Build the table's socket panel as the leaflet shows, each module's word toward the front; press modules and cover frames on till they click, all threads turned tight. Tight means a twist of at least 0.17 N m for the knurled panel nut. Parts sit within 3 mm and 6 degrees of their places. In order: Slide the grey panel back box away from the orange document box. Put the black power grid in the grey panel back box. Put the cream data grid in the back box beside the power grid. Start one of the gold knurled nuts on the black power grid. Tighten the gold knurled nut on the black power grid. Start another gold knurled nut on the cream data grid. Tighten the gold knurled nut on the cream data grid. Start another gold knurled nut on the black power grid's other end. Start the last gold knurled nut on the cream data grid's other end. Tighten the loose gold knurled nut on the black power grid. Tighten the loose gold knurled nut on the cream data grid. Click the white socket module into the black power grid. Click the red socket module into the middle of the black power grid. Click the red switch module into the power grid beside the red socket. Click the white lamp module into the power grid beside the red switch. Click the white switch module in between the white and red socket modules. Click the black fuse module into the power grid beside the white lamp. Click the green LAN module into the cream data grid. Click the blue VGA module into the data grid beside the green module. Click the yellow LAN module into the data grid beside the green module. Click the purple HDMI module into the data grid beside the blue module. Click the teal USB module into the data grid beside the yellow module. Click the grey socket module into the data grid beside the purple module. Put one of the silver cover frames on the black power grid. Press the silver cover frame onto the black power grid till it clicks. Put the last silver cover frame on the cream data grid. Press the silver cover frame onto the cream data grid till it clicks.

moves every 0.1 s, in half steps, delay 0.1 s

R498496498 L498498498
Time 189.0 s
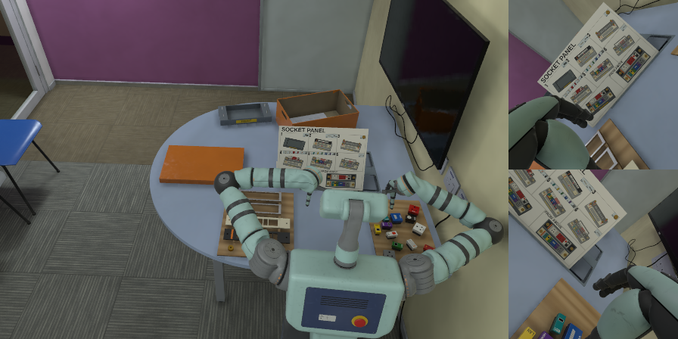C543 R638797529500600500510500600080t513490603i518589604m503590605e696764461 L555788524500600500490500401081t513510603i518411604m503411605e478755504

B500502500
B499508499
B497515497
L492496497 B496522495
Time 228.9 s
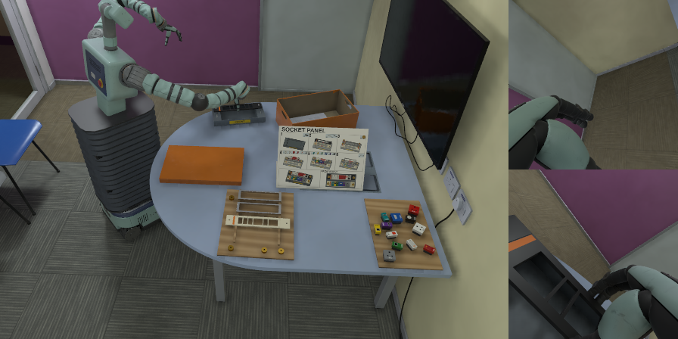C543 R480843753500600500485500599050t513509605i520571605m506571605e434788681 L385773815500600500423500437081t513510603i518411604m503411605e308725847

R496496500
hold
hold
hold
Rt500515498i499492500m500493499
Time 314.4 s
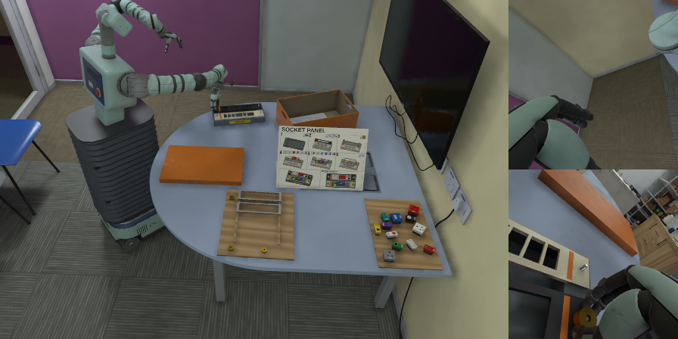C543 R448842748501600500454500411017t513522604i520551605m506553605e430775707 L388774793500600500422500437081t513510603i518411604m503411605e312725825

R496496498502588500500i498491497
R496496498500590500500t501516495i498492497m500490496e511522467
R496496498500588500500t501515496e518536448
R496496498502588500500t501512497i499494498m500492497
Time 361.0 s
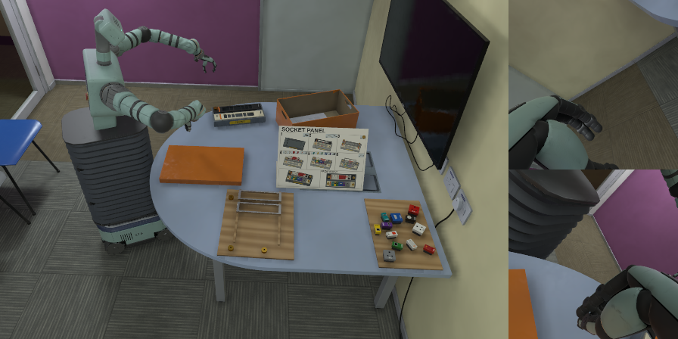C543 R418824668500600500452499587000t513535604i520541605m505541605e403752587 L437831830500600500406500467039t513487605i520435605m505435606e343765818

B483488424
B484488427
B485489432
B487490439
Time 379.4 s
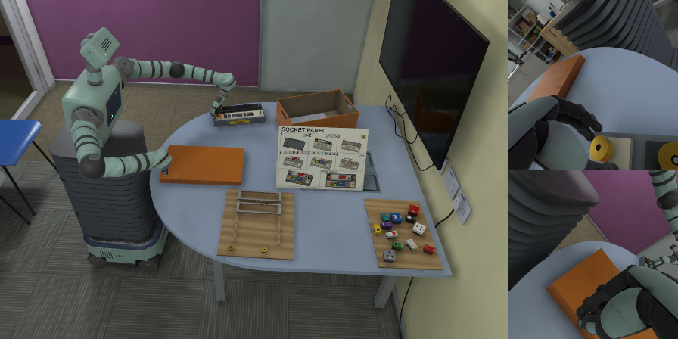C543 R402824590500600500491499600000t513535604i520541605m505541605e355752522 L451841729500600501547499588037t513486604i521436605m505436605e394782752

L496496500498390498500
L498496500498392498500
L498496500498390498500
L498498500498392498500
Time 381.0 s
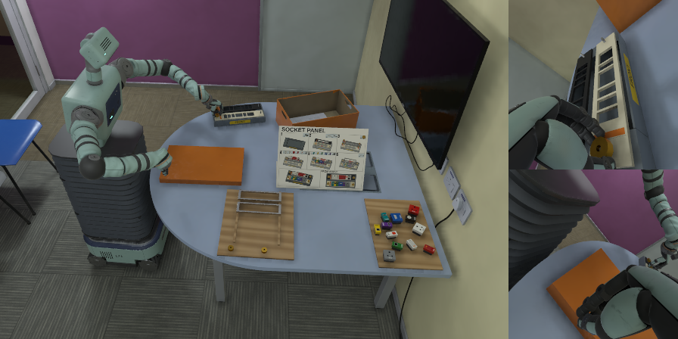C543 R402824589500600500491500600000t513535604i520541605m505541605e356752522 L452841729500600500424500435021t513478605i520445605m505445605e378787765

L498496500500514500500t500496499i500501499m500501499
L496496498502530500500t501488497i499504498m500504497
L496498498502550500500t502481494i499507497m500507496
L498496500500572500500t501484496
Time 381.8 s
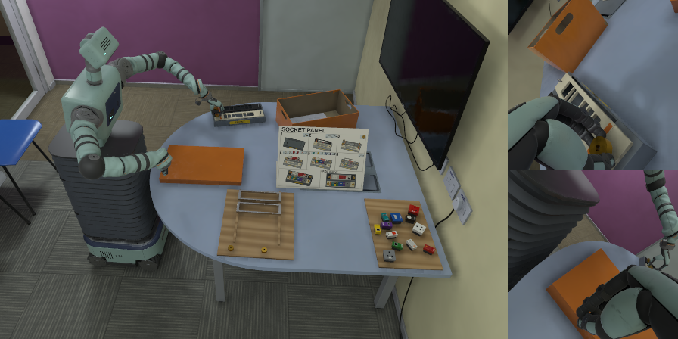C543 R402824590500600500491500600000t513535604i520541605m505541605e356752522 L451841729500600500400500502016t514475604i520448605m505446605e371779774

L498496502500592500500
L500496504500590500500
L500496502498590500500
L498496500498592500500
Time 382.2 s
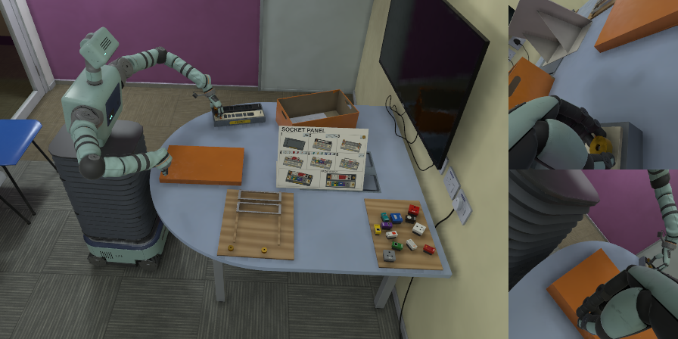C543 R402824589500600500491499600000t513535604i520541605m505541605e356752522 L451841729500600502424499565016t515475604i521448605m505446605e372774774

L498496500498594500500t497484494i498508497
L498496500498592502500
L498496500500592502500
L498496500502592500500
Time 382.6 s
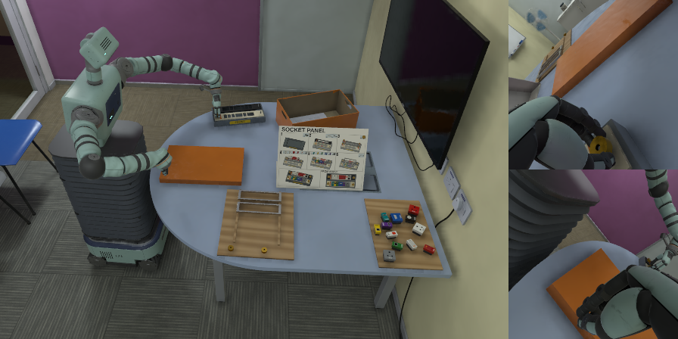C543 R402824590500600500491500600000t513535604i520541605m505541605e356752522 L451841729501600500484500599016t514475604i520447605m505446605e380782766

L498496500502592500500
L498496500502592500500
L498496500502594500500
L498496498502594500500
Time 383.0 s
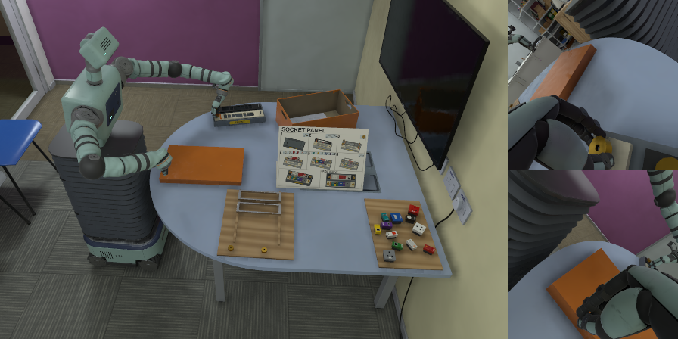C543 R402824589500600500491500600000t513535604i520541605m505541605e356752522 L451841730501600499550500586016t514475604i520448605m505446605e394783751

L498496498504592500500
L496496498504592500500t497484495
L496494500504594500500
L498494500504594500500e510496477
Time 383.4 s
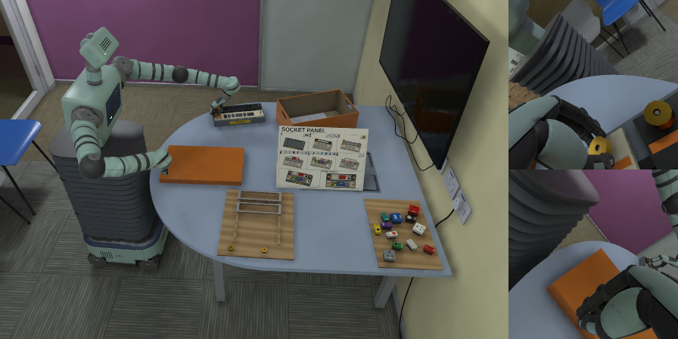C543 R402824589500600500491500600000t513535604i520541605m505541605e356752522 L451841730501600499594499534016t513476604i520448605m505446605e404781735

L498494498502584500500
L496494498502566500500e503490506
L496496498500542500500
L496496498500520500500
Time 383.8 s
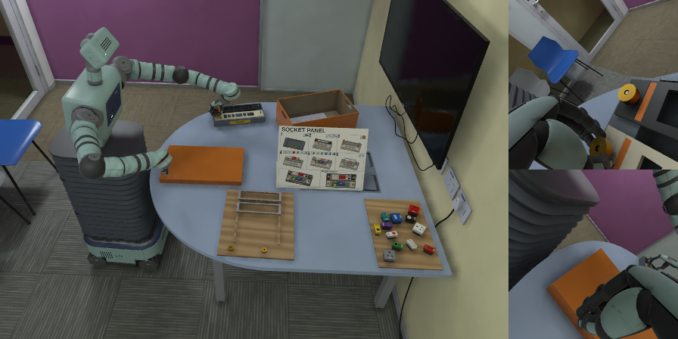C543 R402824590500600500491500600000t513535604i520541605m505541605e356752522 L451841730501600500595500470016t512476604i520448605m505446605e404779735

hold
hold
L496494498500498500500t499491497i499504499m500505498
L496494498500496500500t500499500i500501500m500501500
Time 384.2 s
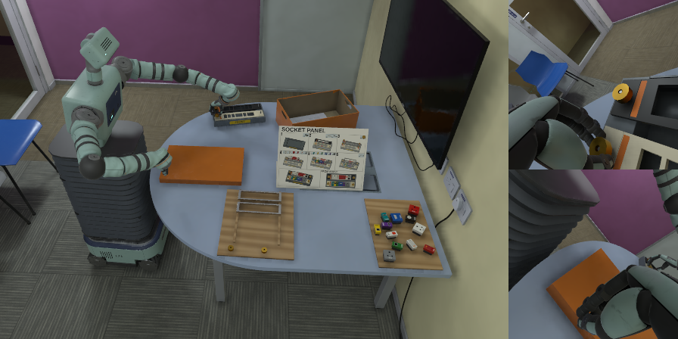C543 R402824590500600500491500600000t513535604i520541605m505541605e356752522 L451841730500600500594500466016t512476604i520448605m505446605e404779735

L496496498502494500500t500501500i500499500m500499500
L496496498502490500500t500501500i500498500m500499500
L496496500500474500500t500502500i500498500m500498500
L496496500500452500500t500502500i500498500m500498500
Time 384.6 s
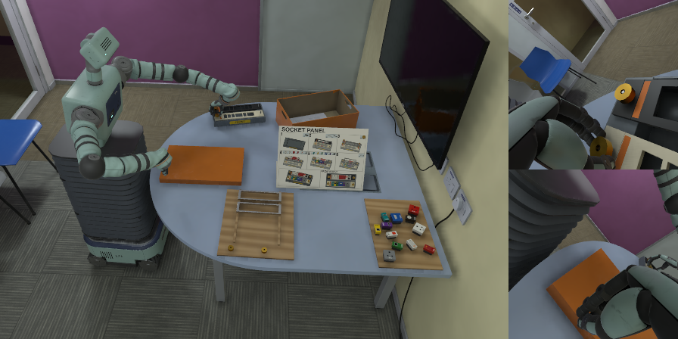C543 R402824589500600500491500600000t513535604i520541605m505541605e356752522 L451841730500600500596500470020t513478604i520446605m505444605e405779734

L496496500500424500500t500508500i500491500m500492500
L496496500500402498500t500507500i499489500
L496496500500392498500t500505500i500493500
L494496501498390500500e467514565
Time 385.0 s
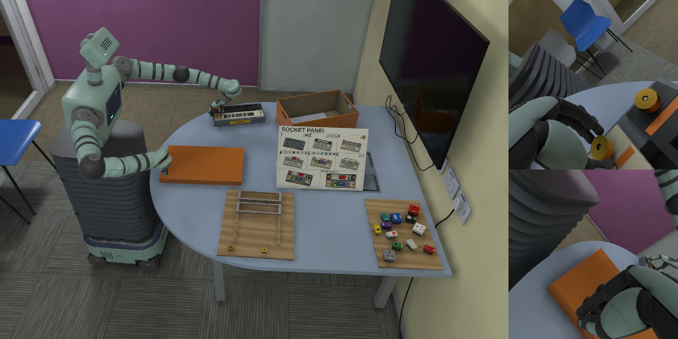C543 R402824589500600501491499600000t513535604i520541605m505541605e356752522 L451841729501600501594499534035t513484604i520436605m505437605e404779737

L494496503498392500500m501499500
L496496504498390498500
L498496500498390498500
L498496500498390498500
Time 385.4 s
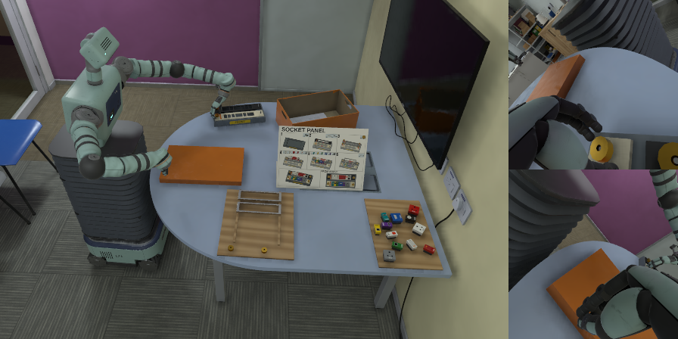C543 R402824590500600501491499600000t513535604i520541605m505541605e356752522 L451841729500600502537498593037t513486604i520436605m506436605e390781757

L498496500498392498500
L496496500496392498500
L496496500498390498500
L498496500500392498500
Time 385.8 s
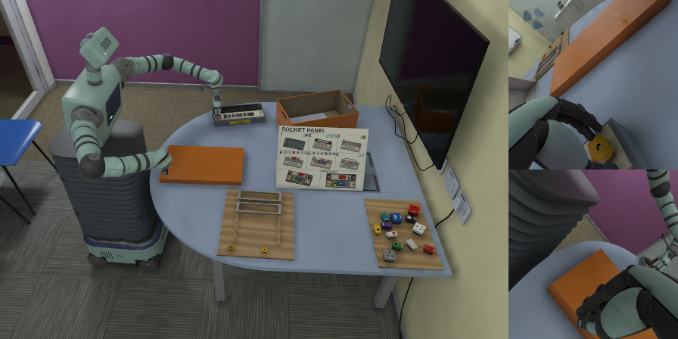C543 R402824590500600501491499600000t513535604i520541605m505541605e356752522 L451841729499600501466498594037t513486604i520436605m506436605e378779769

L496496498498404496500
L494496495496416496500
L495498493498416498500e490518503
L496498498500404500500e493554493
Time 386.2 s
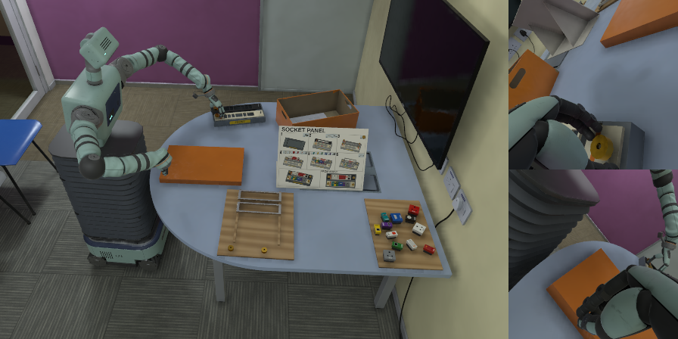C543 R402824589500600500491500600000t513535604i520541605m505541605e356752522 L451841729499600500408499539037t513486604i520436605m506436605e371772775

L500494500500394496500t500496500i500504500m500505500
L502494502502390496500t500495500i500505500
L500494500502398498500t500495500m500505500
L498494498502420498500t500496500i500505500m500505500
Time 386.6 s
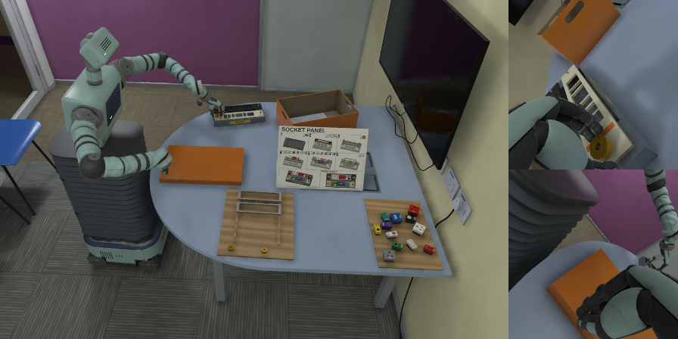C543 R402824590500600500491500600000t513535604i520541605m505541605e356752522 L451841729500600499404499471031t513483604i520439605m506439605e373781772

L498496498504448498500t500496500i500504500m500505500
Lt500496500i500504500m500505500
L496498500502498500500t500496500i500505500m500505500
L496496500500504500500t500501500m500501500
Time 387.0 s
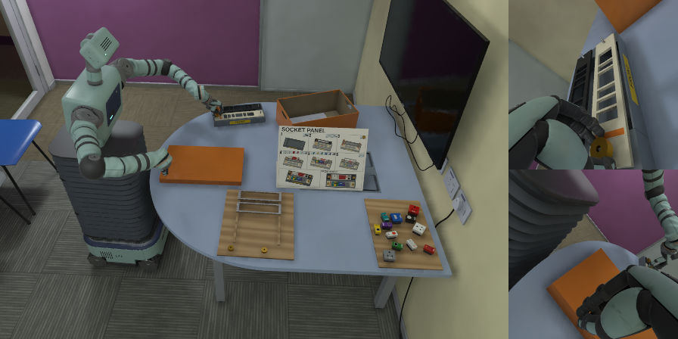C543 R402824589500600500491500600000t513535604i520541605m505541605e356752522 L452841729501600500424501435021t513478605i520444605m506445606e379787766

L498496500500512500500i500505500
L498498500502528500500t500494498i499502499m499505498
L498498500502548502500t501486497i498505498m499508497
L496498500500570502500t501485496i498505498m499508497
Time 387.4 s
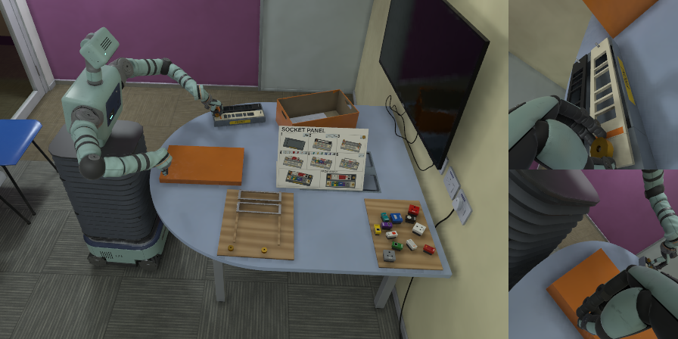C543 R402824589500600500491500600000t513535604i520541605m505541605e356752522 L452841729501600501417501444020t513479604i521447605m506445606e377786767

L496496500498586500500t500485496i499506498m500508497
L496496500498592500500t500484495i499507498m500509496
L496498500500592500500t499484495i499508498m500510496
L496498500500590500500
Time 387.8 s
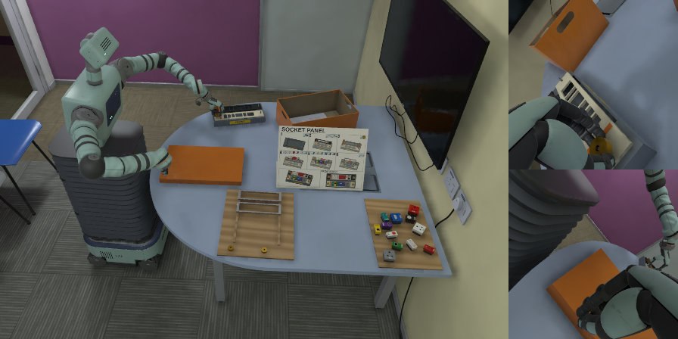C543 R402824590500600500491500600000t513535604i520541605m505541605e356752522 L451841729500600501400500501016t514476604i520447605m505446605e371779774

L498496502498588500500i499508497
L498496504498586500500
L500496502500586500500
L500496502500590500500
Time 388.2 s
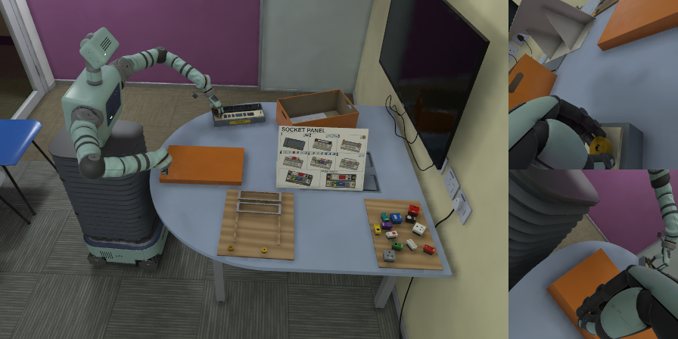C543 R402824589500600501491499600000t513535604i520541605m505541605e356752522 L451841729500600501422499562016t514475604i520448605m505446605e372774775

L498496500498592500500
L498496500498592500500
L498496500500592500500t497484495i499507498
L498496500500594502500
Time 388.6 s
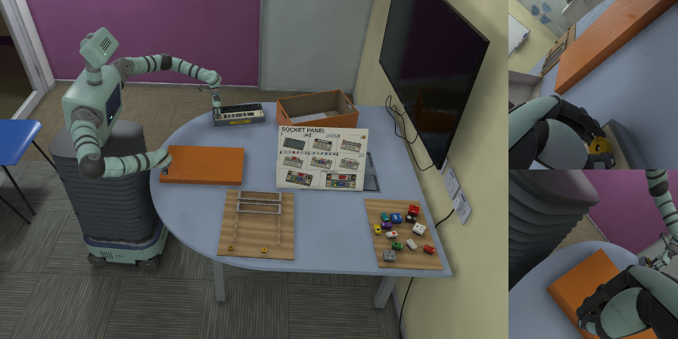C543 R402824590500600500491500600000t513535604i520541605m505541605e356752522 L451841729501600500479500598016t514475604i520448605m505446605e379781768

L498496500500594502500
L498496500502592500500
L498496498502592500500
L498496498502594500500
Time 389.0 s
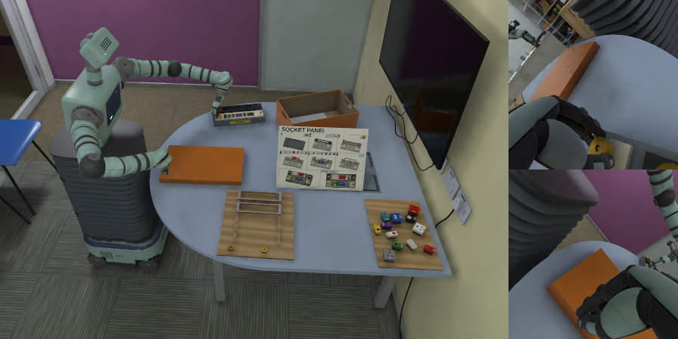C543 R402824589500600500491500600000t513535604i520541605m505541605e356752522 L451841730501600500554500584016t513475604i520448605m505446605e397782748

L498496498502594500500
L498496498502592500500
L498496498502592500500
L498496498504592500500
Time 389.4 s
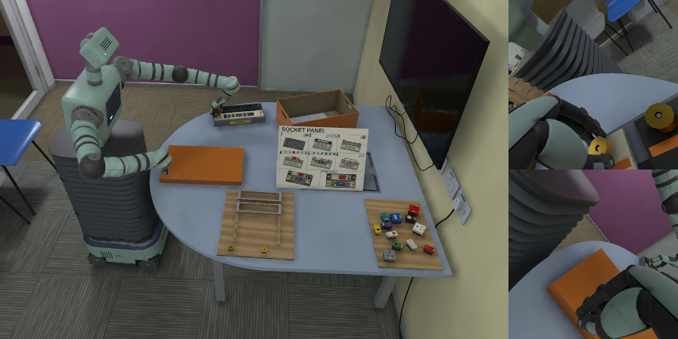C543 R402824589500600500491500600000t513535604i520541605m505541605e356752522 L451841730501600499592500538016t513476604i520448605m505446605e404781735

L498496498502588500500e503494494
L496496498502572500500
L496496500500552500500e501488508
L496496500500528500500
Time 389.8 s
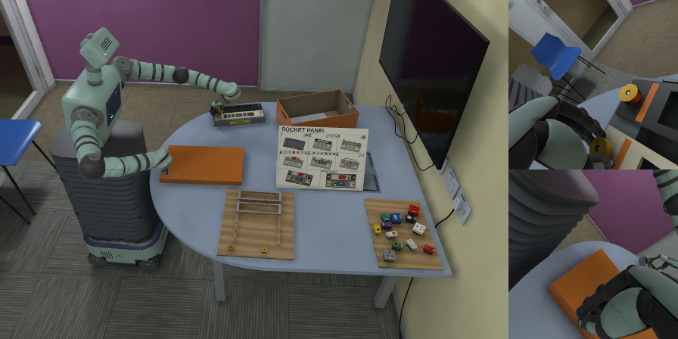C543 R402824589500600500491500600000t513535604i520541605m505541605e356752522 L451841730500600500596500472016t513476604i520448605m505446605e404779735

hold
Lt497489497i499503499m500508497
Lt497487496i499504499
Lt498490497i499503499m500506498
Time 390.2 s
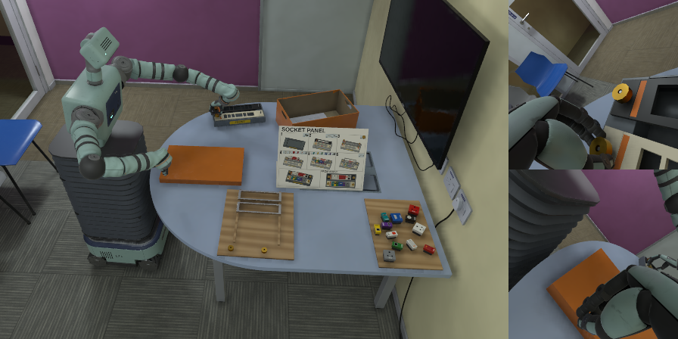C543 R402824589500600500491500600000t513535604i520541605m505541605e356752522 L451841730500600500594500465017t513476604i520448605m505446605e404779735

L496496498500498500500t500497499i500501499m500502499
L496496498500494500500t500501500i500499500m500499500
L496496500500494500500t500501500i500499500m500499500
L496496500500488500500t500502500i500498500m500498500
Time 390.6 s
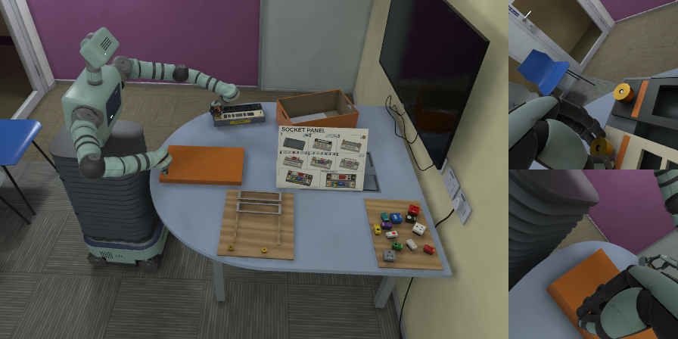C543 R402824589500600500491500600000t513535604i520541605m505541605e356752522 L451841730500600500595500467019t513477604i520446605m505445606e405779735

L496496500500470500500t500502500i500498500m500498500
L496496500500448500500t500506500i500493500m500494500
L496496500500422498500t500507500i500491500m500492500
L496496500500400498500
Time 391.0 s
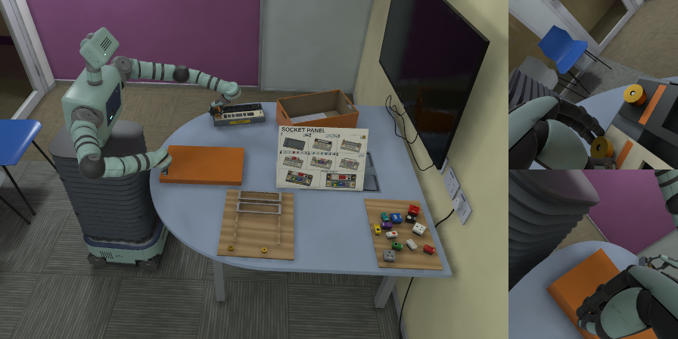C543 R402824589500600501491499600000t513535604i520541605m505541605e356752522 L451841729500600500600500497028t513481604i520442605m505440606e405778733

L496498502498392500500
L496498502498392500500e465518567
L494496501498392500500e445530589
L496494502498390498500
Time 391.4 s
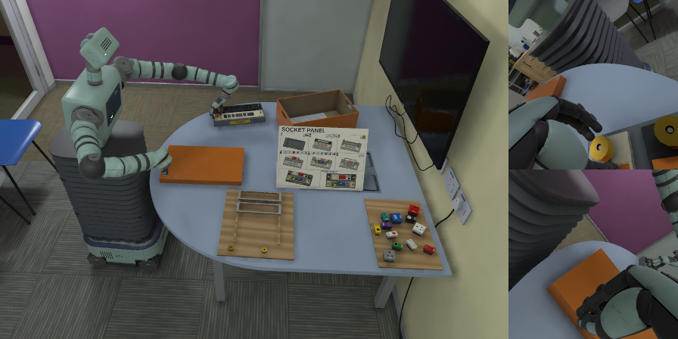C543 R402824589500600501491499600000t513535604i520541605m505541605e356752522 L451842729500600501571499571037t513486604i520436605m505436606e401780741

L498494502498390498500
L498496502498390498500
L498496502498390498500
L498496500498390498500
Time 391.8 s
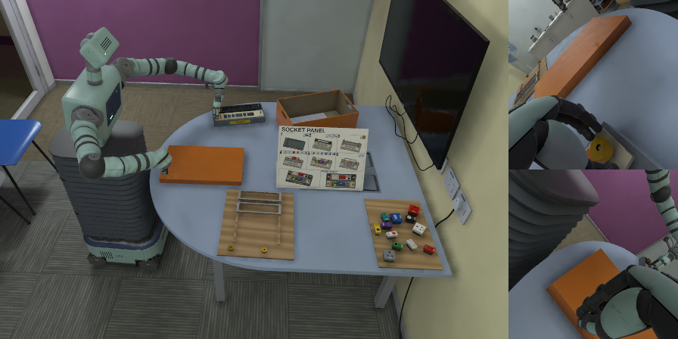C543 R402824590500600500491499600000t513535604i520541605m505541605e356752522 L451841729499600502484498599037t513486604i520436605m505435606e381782766

L498496500498392498500
L498496500498394496500
L496496498498402496500
L494496495498410498500e487488511
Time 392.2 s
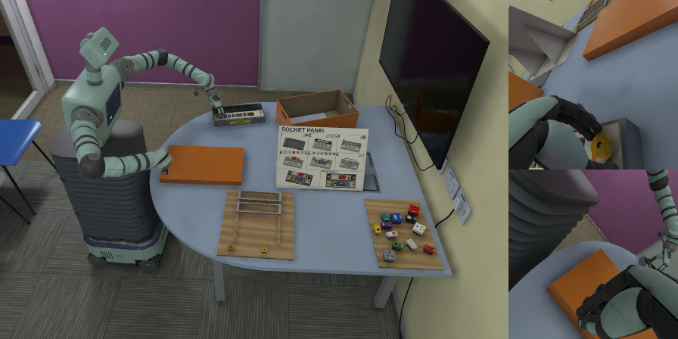C543 R402824590500600500491500600000t513535604i520541605m505541605e356752522 L451841730499600501423498564038t513486604i520436605m505435606e372776774

L494498495498410498500e490524501
L498496498500402498500
L500494500502396496500t500494500i500504501m500506500
L500494500502392496500
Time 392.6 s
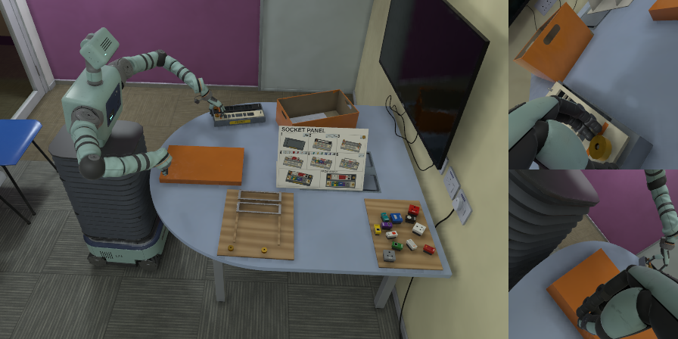C543 R402824590500600500491500600000t513535604i520541605m505541605e356753522 L451841729498600499400498498037t513486604i520436605m505436606e370778774

L500494498502402496500i500505500m500506499
L500496498502426498500t500496500i500506500m500506500
L498496500504454500500t500496500i500506500m500505500
L498496500504482500500t499496500i500506500m500505500
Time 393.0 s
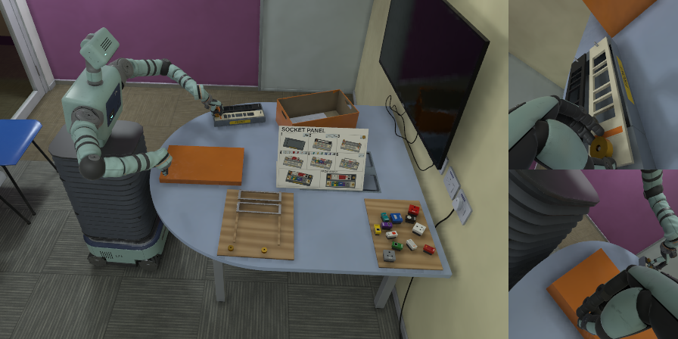C543 R402824589500600500491500600000t513535604i520541605m505541605e356753522 L452841729500600499422500438024t513479604i520442606m505444605e377787767

L498496500502500500500t499501500i500506500m500506500
L496496500500506500500t500501500i500506500m500501500
L496496500500516500500t500495499i499503499m500502499
L498498500500532500500t501487497i498506498m500506497
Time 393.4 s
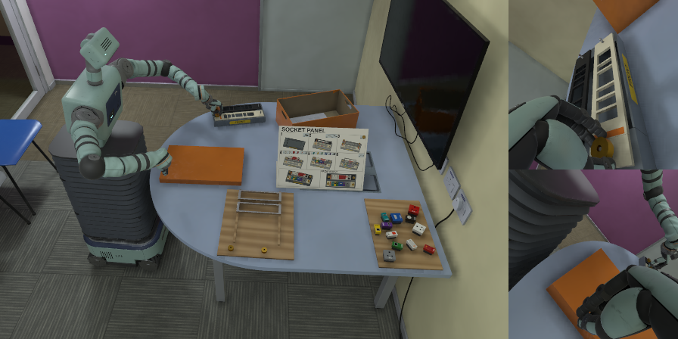C543 R402824590500600500491500600000t513535604i520541605m505541605e356752522 L452841729500600500421500439020t513479605i521447606m505446606e378788766

L496498498500552500500t502481494i498509496m500509495
L496496498500574500500t501484495m500508497
L498496500500588500500t501483495m500509497
L496496500500592500500i498510497m500509496
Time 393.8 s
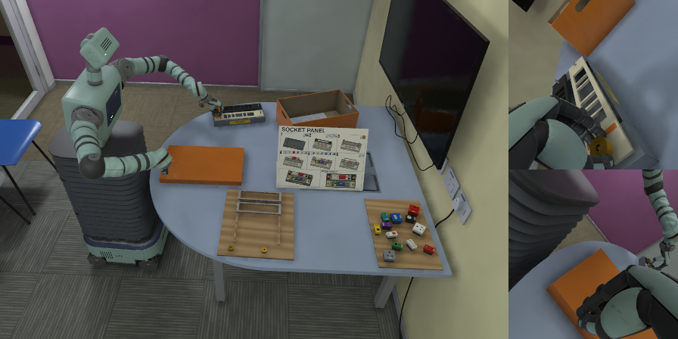C543 R402824590500600500491500600000t513535604i520541605m505541605e356753522 L451841729499600500403499478017t513476604i520447605m505446605e373784771

L496496498500594500500
L496498500498594500500m499510496
L496496502498590500500
L498496502500590500500
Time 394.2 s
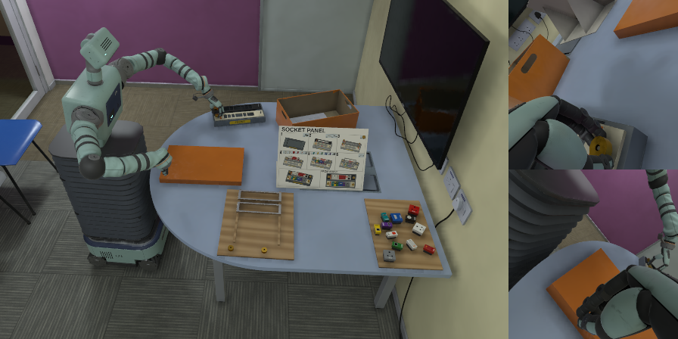C543 R402824590500600500491500600000t513535604i520541605m505541605e356753522 L451841729499600501411499546016t512476604i520447605m505446605e370776775

L498496502500592500500
L498496500498592500500
L498496500498592500500
L496496500498592500500
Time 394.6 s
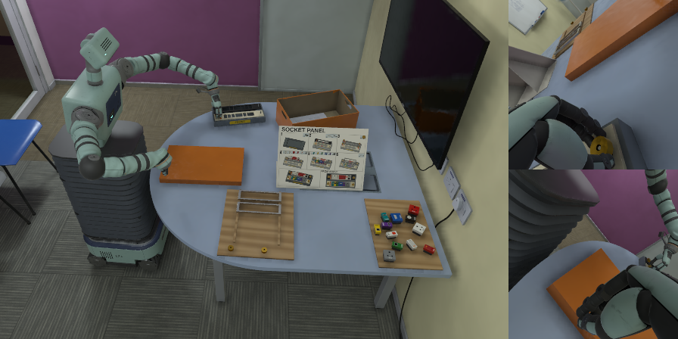C543 R402824589500600500491500600000t513535604i520541605m505541605e356753522 L451841729500600501460499592016t513476604i520447606m504447605e375780771

L496496500500592500500
L496496500502594500500
L498496500502594500500
L498496500502592502500
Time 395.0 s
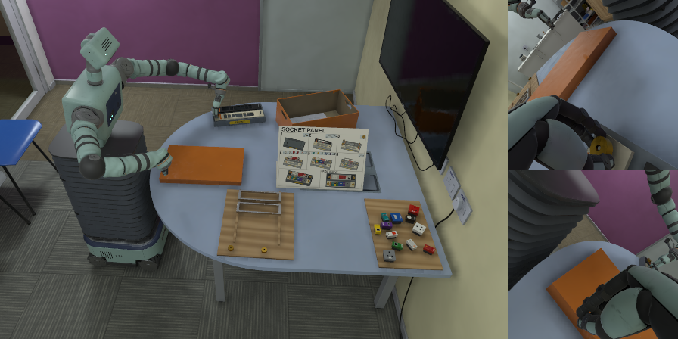C543 R402824589500600500491500600000t513535604i520541605m505541605e356752522 L451841729501600499529500596016t513476604i520447606m504447605e387784759

L496496500502592500500
L496496500504592500500
L496496500504592500500t500483494m501509496
L496496500502594500500
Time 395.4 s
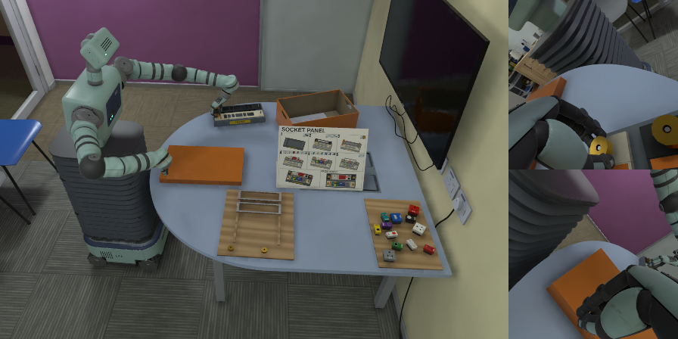C543 R402824589500600500491500600000t513535604i520541605m505541605e356752522 L451841729501600499583500555016t513476604i520447606m504447605e401782742

L496496500502594500500
L498496502504592498500e508494477
L498496502504582498500
L498496502502564500500e501490506
